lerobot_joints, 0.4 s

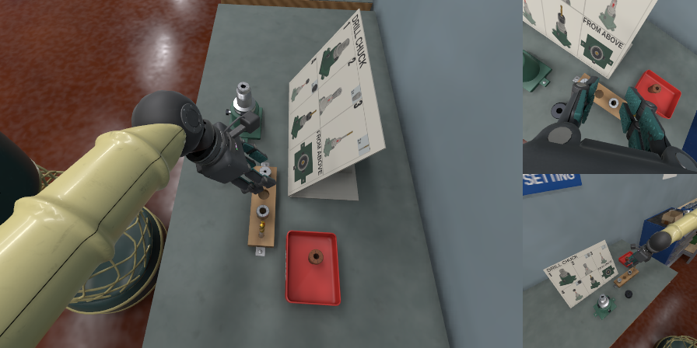R joints 127 40 57 117 81 58 71, 762 -117 194, 51 7 -86, 13 -99 0, 47. Torso joints 610. Camera 729 -357 668, 8 44 -89, 99 -15 1
{"j1.pos": 126.5, "j2.pos": 40.3, "j3.pos": 56.6, "j4.pos": 116.6, "j5.pos": 81.1, "j6.pos": 57.7, "j7.pos": 70.7, "grip.pos": 42, "t1.pos": 610.1}

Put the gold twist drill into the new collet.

{"j1.pos": 125.3, "j2.pos": 46.6, "j3.pos": 52.4, "j4.pos": 118.7, "j5.pos": 74.7, "j6.pos": 58.0, "j7.pos": 74.0, "grip.pos": 42, "t1.pos": 609.9}
